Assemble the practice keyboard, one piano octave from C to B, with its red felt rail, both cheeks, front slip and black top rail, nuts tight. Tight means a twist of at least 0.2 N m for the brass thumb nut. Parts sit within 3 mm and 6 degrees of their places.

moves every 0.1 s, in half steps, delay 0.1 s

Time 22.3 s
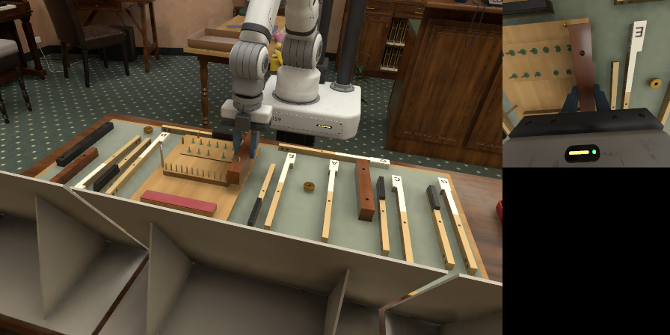C534 R503622436499600500597501476028e528495494

R500510500
R500510500
R500510502
R500510500
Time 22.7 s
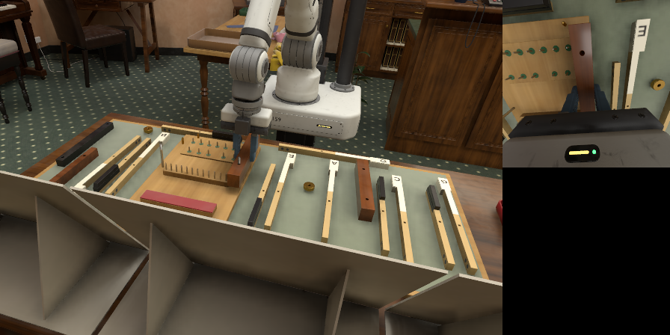C534 R503624436499600500597501476028e527495493

R500510500
R500510500
R500510502
R500510500
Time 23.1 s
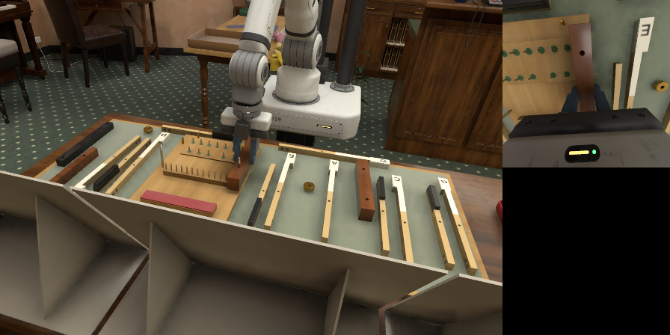C534 R503627436499600500597501476028e527496491

R500506500
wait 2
R500502500500500500515
R500502500500500500505
hold
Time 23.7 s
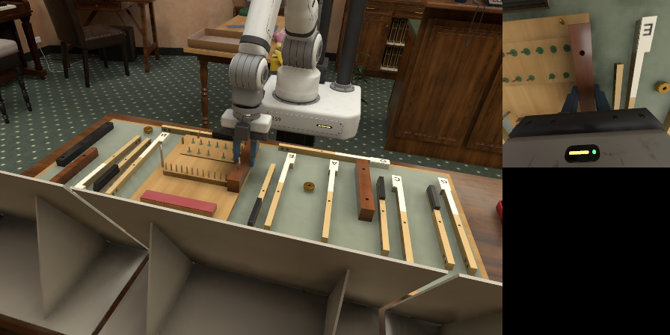C534 R503628436499600500597500476028e526497490

hold
hold
hold
R502474500
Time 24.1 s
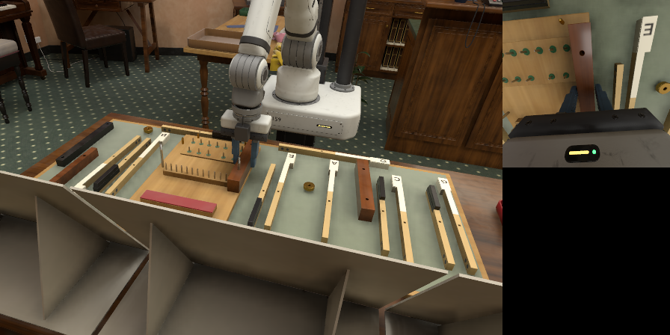C534 R503628436499600500597500476033e526497490

R510450499
R539440493
R573452485500498500505
R600472477
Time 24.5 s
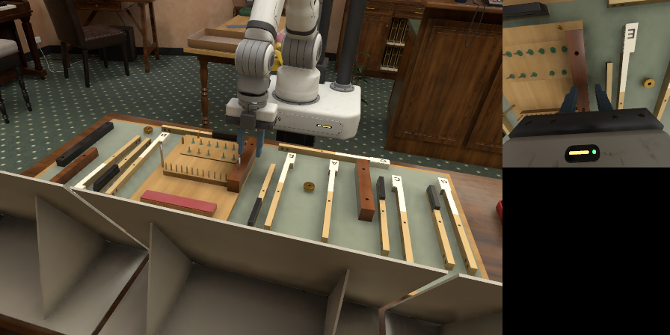C534 R506621435499600500597500476033e530494495

R612490474
R618500475500498498500
R619502473
R619500473500498498500
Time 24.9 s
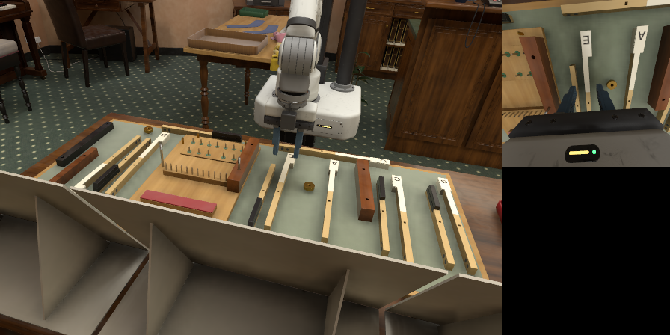C534 R531617430499600500597501478038e539492496

R619500473500498500500
R620500474500496500500
R620500474
R617500473500498498500
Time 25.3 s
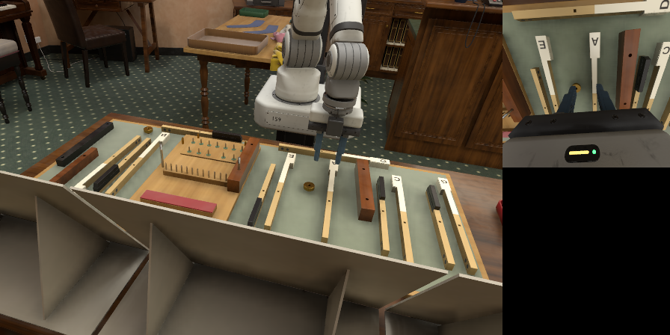C534 R555617424499600500598501479038e549493492

R610506474500498498500
R579520482
R544530490
R513524496
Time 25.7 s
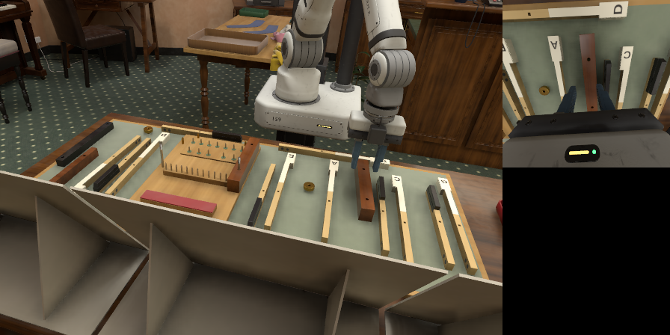C534 R574619420499600500598501480038e558497488

hold
hold
hold
hold
hold
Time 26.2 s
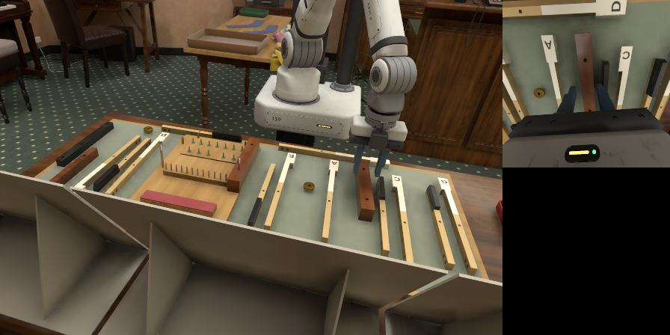C534 R575621420500600500598500480038e559498486

hold
R503514496
R503530492
R503538492
R501532496
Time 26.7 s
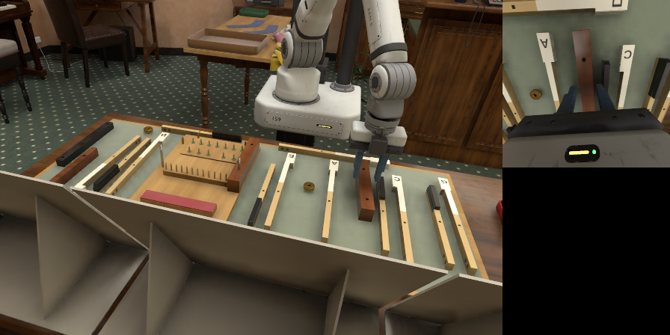C534 R575625419500600500598500480038e560500483

R500528500
R500524500
R500516500
hold
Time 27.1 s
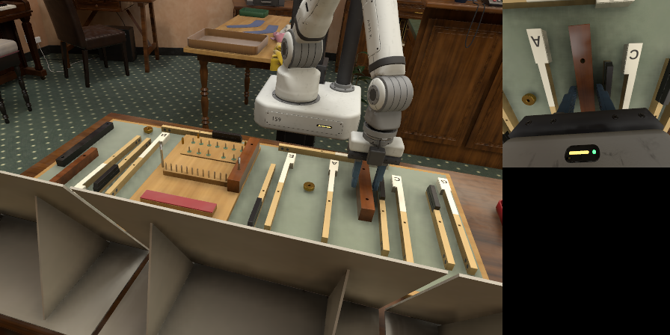C534 R575631419500600500598500480038e561503480

R500500502
R500500502500500500462
hold
hold
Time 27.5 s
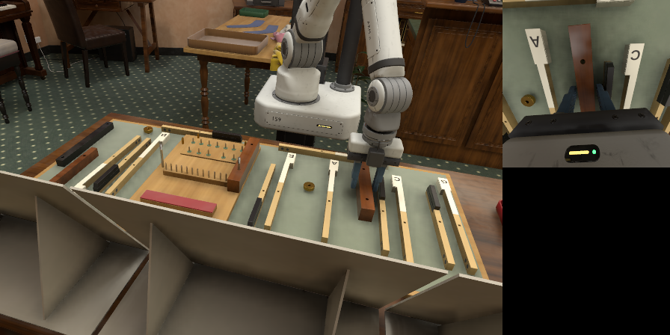C534 R575631419500600500598500480038e561503479

R500498500
hold
hold
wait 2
R500474500
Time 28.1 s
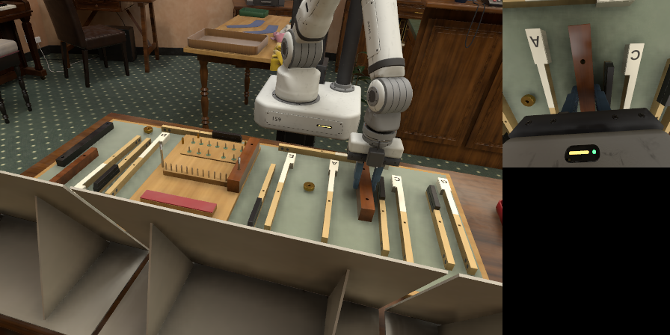C534 R575631419500600500598500480028e561503479

R500448500
R498420500
R494408503500506500500
R475404507500520500500
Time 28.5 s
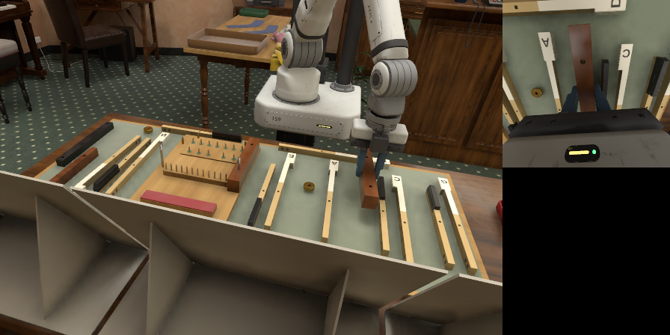C534 R575620419500600500598500480028e559499484

R454412512500536500500
R429436517500552500500
R415460519500564500500
R408482522500570500500
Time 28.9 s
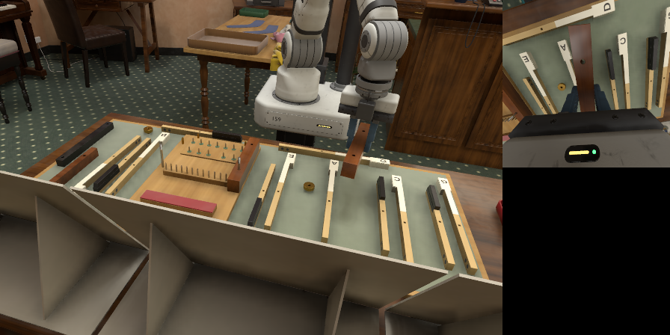C534 R565605421500600500589500454028e554492496

R408494524502572500500
R408500524502572502500
R406500522500572502500
R408498522500572502500
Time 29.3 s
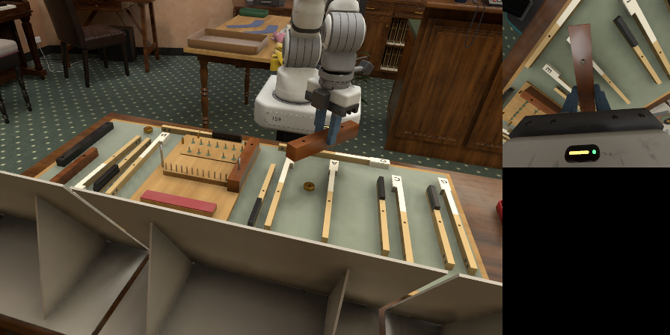C534 R548603425500600500560500420028e547490501

R408498524500570500500
R408500522500570500500
R406500522500570502500
R406498522500572502500
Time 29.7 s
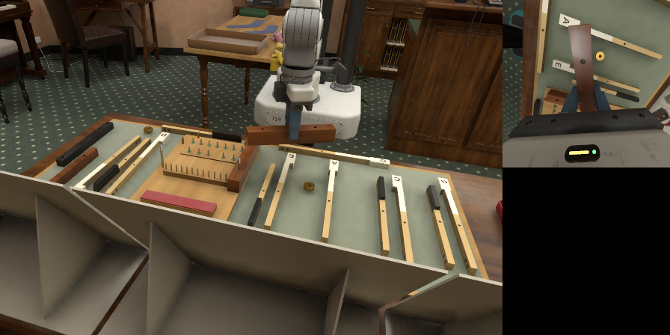C534 R527603430501600500508500400028e541489504

R408498522500572502500
R408500522500572500500
R408500522502570502500
R408500522502570502500
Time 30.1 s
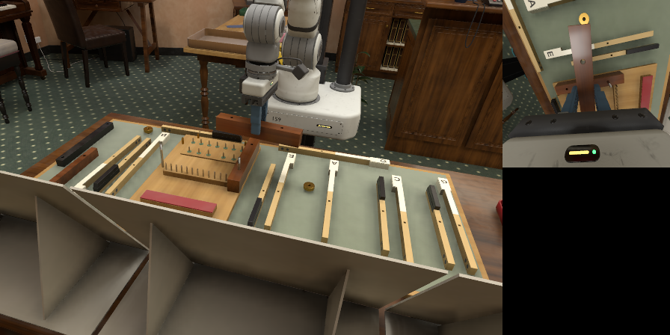C534 R508603435500600499459500409028e535489505

R408498522500570502500
R406498522500572500500
R406498522500572500500
R408500522500570502500
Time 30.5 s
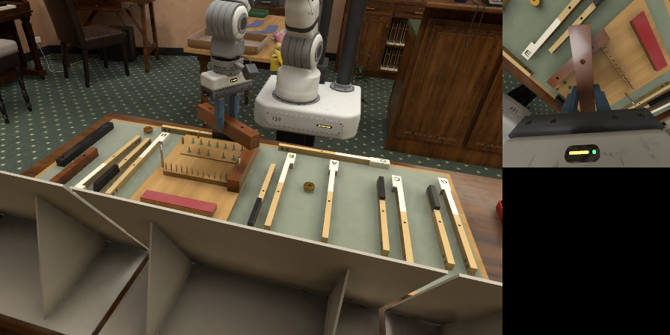C534 R492603439500600500424500435028e528490505

R408498522500570502500
R408498522500570502500
R408500522500570500500
R409504520500570500500
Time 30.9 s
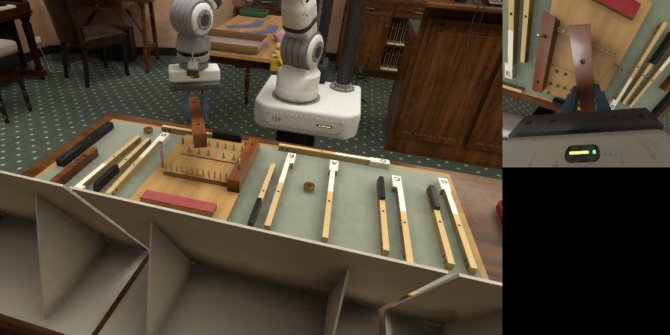C534 R471603444500600499401500485028e520492505

R417510521500566500500
R442524514500544502500
R473534507500520502500
R494526501
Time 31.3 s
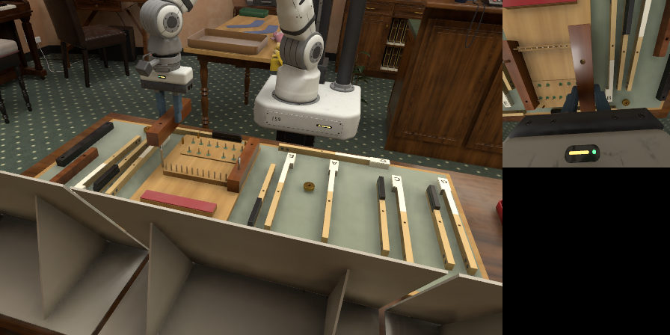C534 R456607447500600499403500523028e512495503

R500510500
R502500500500500500500
R502498500
hold
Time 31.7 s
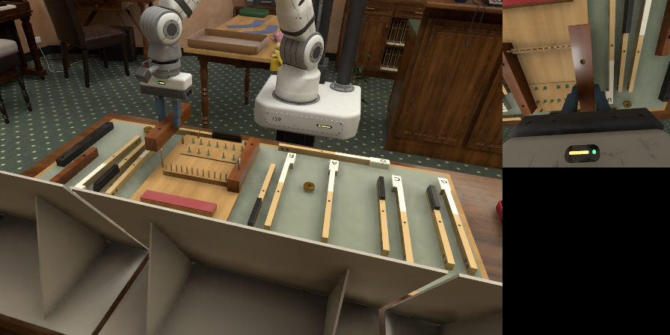C534 R456609447499600499403500524028e510496502

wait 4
R500500502
R499502504500502500500
R497502506
R497502504500500500500
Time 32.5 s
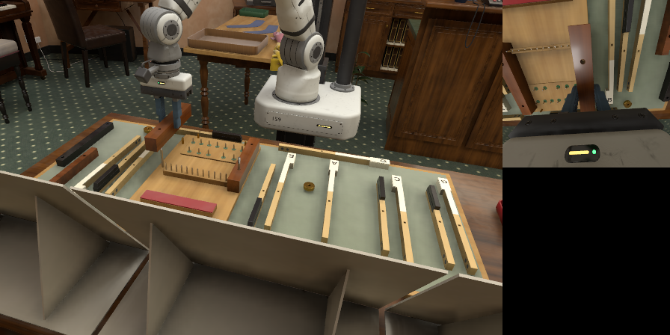C534 R456609448499600499403500524028e510496502

R500504502
R502508500
R500510500
R500510500498500498500
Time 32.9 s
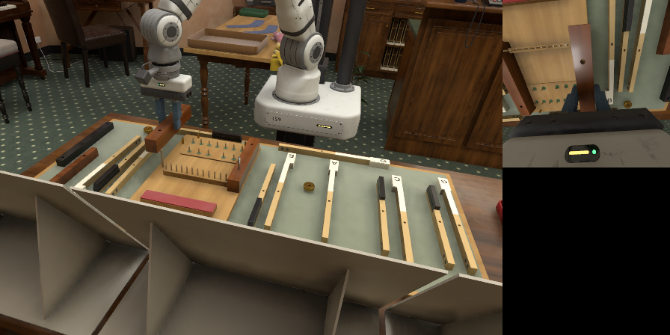C534 R456611448500600499403500524028e509497502

R498510502495500495500
R500512502
R500512502496500497500
R500510500
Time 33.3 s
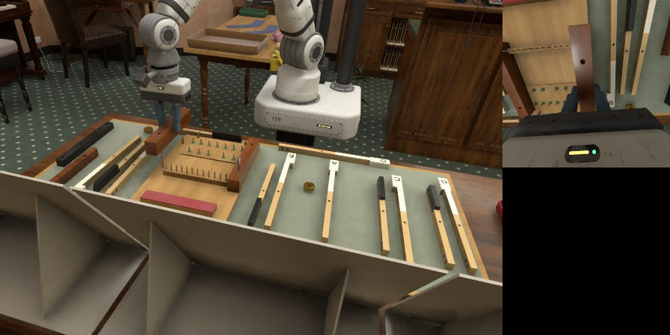C534 R456613448502600497403502524028e508498502

R500508500
R500508500
R500510500
R500510500
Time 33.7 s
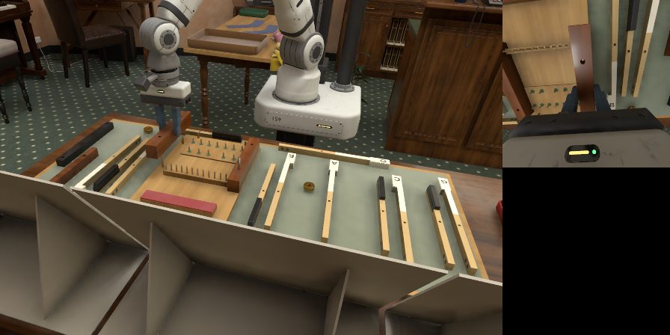C534 R456615448502600496403503524028e507498501

R500510500502500502500
R500508500505500505500
R500508500505500505500
R502508500504500503500
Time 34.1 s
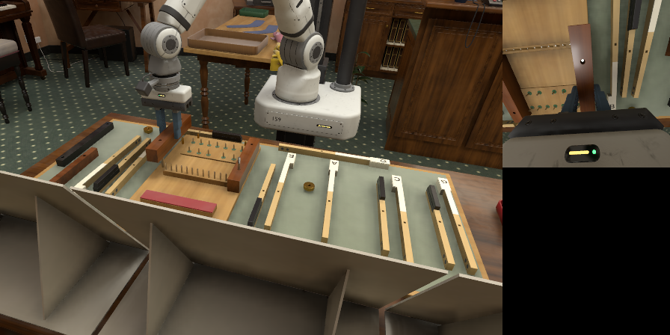C534 R456617448501600498403501524028e507499500

R500510500
R500510500
R500510500
R500510500
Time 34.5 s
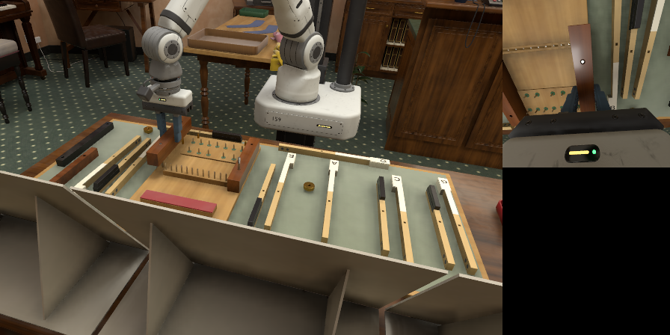C534 R456620448500600500403500524028e506500498

R502510500
R500510500
R500510502
R500510502
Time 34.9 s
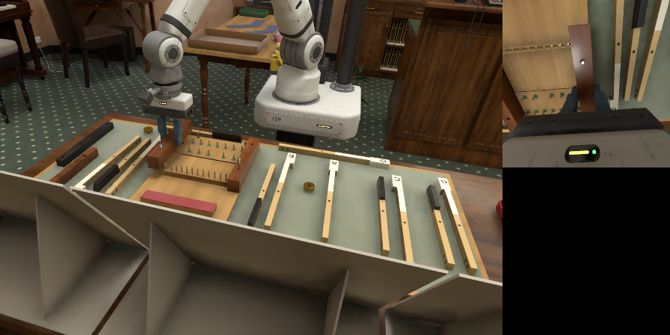C534 R456622448500600500403500524028e505501498

R500510500
R500508500
R500508500
R500510500
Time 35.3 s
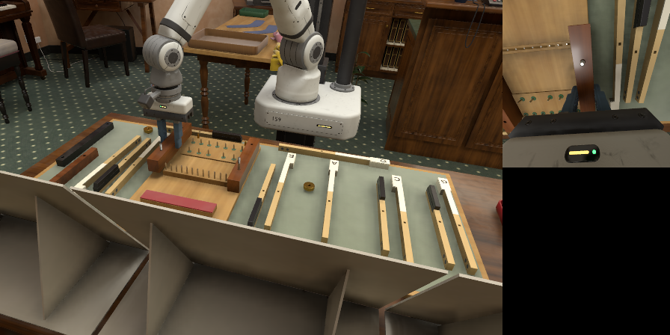C534 R456624448500600500403500524028e504502497

R500510500
R500510500
R500510502
R500510502
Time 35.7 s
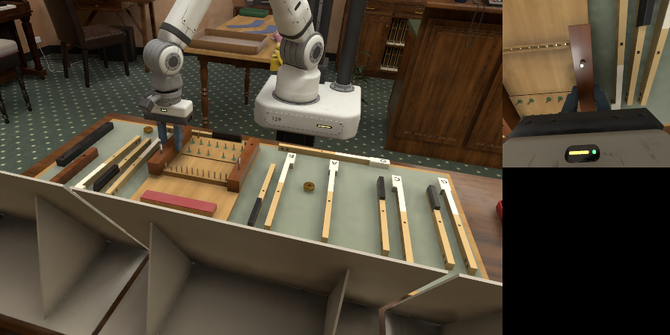C534 R456626448500600500403500524028e503503496

R500508500
R500504500
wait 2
R500502500500500500515
R500502500500500500505
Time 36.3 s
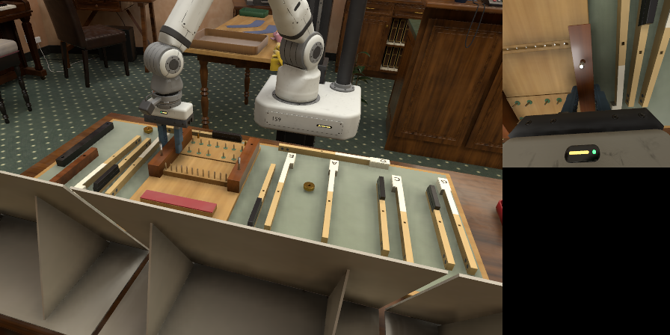C534 R456628448500600499403500524028e503503495

hold
hold
hold
hold
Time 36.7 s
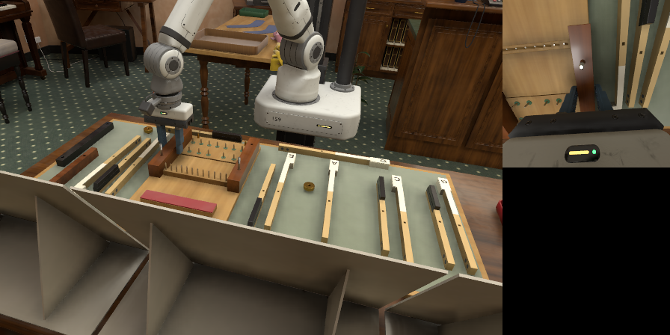C534 R456628448500600500403500524033e503503495

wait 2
R500478500
R494458499
R471444490
R444452479500500500497
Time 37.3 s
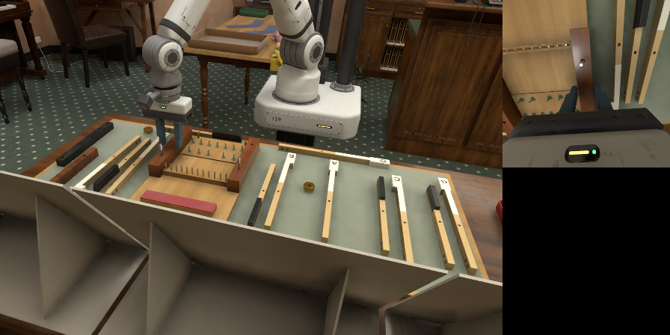C534 R455623448499600499403500524033e504502497

R418470467500500500507
R404488463
R396498460
R396500460500500500500
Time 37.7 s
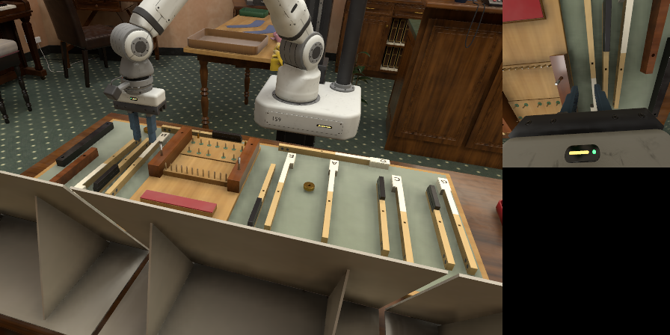C534 R438617442500600500403500524030e498506495

R398502460
R398500460
R396500460
R398502462
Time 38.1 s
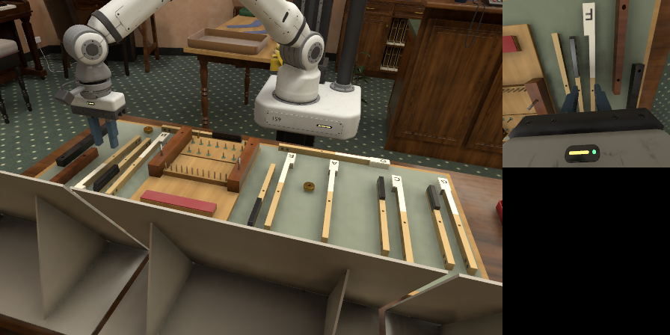C534 R418617433500600500403500524030e486520489

R404512463
R416520467
R446532479
R475534491
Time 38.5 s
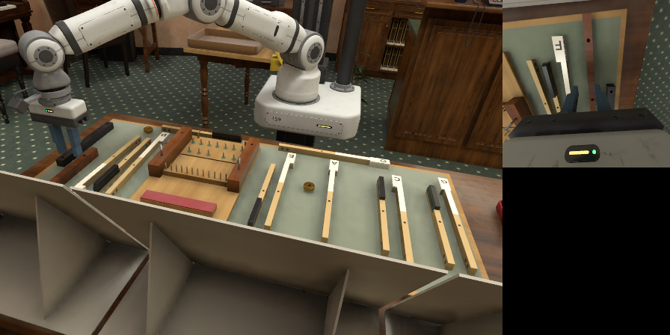C534 R400620427500600500403500525030e474542483

R494522497
hold
hold
hold
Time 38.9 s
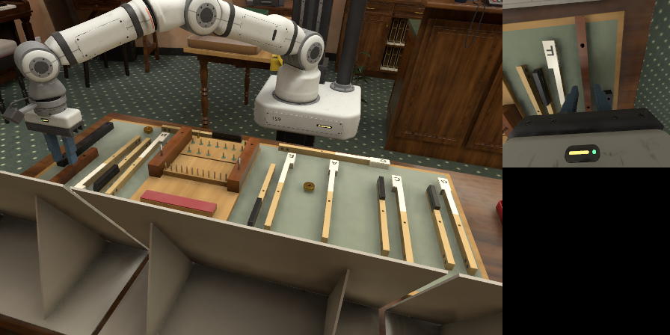C534 R398624426500600500403500525030e471549482

hold
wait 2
R502514500
R502526500
R500534500
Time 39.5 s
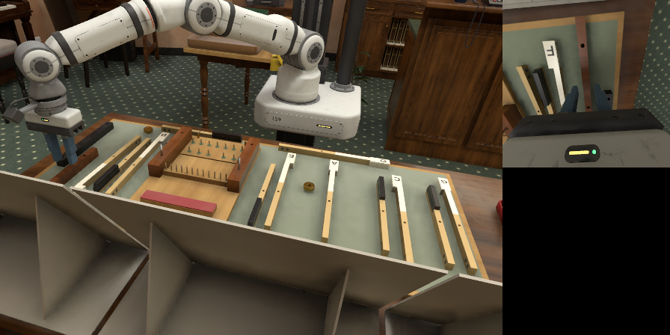C534 R398625426500600500403500525030e471548482

R498528500
R500526502
R502522502
R500514500
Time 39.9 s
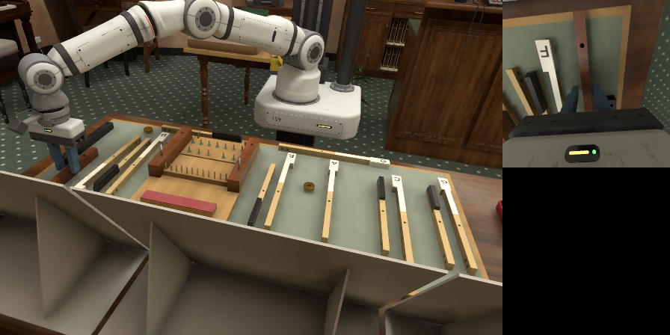C534 R398631426500600500403500525030e470551481

hold
R500500500
R502498500500500500470
hold
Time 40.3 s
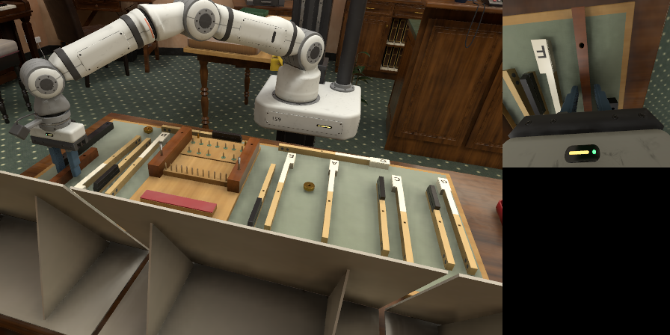C534 R398633426500600500403500525030e470552481

R500500500
hold
hold
hold
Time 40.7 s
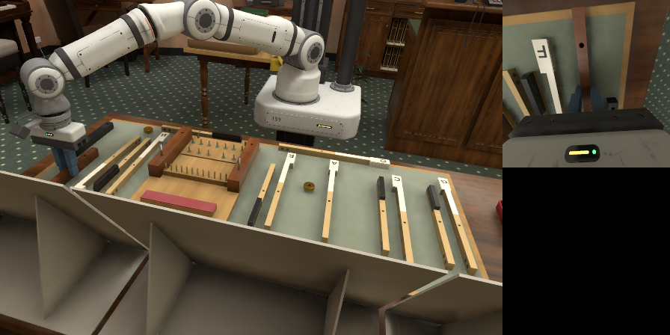C534 R398633426500600500403500525015e470551481

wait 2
R500478500
R500452502
R504424503500498500500
R511414506500494500500
R526412514500484500500
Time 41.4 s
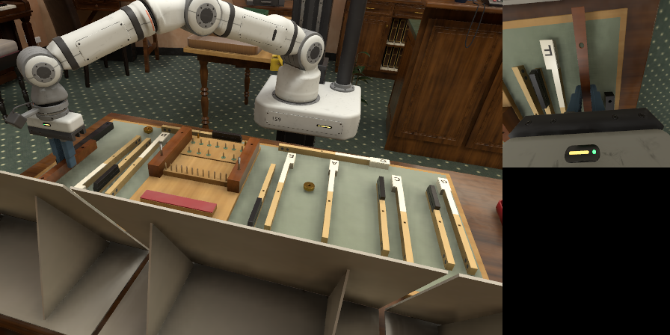C534 R399625426500600500403500524015e471548482

R549420525500474500500
R572442538500464500500
R589464546500456500500
R598486551500450498500
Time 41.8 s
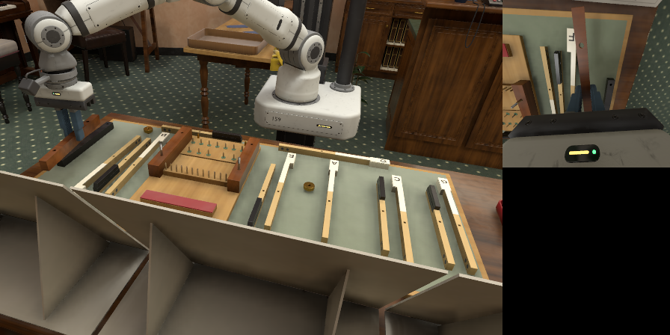C534 R407610431499600500400499508015e479529487

R602494552500448498500
R602498552502446498500
R602498552502446500500
R602498552500448500500
